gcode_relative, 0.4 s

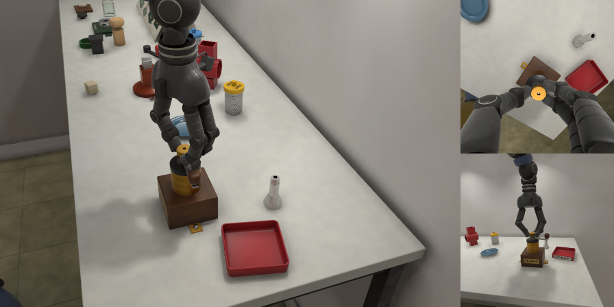R 680 -480 154, 0 0 -100, 32 -95 0, 19, tips 0 -22 176, 15 19 177, -15 20 178. Base. Camera 408 -1071 618, 43 68 -59, 85 -53 2

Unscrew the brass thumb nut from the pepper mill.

G91 G1 X-0.4 Y-0.2 Z-0.1 A0.0 B0.0 C1.0 S23.6
M100 (thumb) 0.0 -12.5 4.2
M100 (index) 0.0 10.3 2.5
M100 (middle) 0.0 11.2 3.1
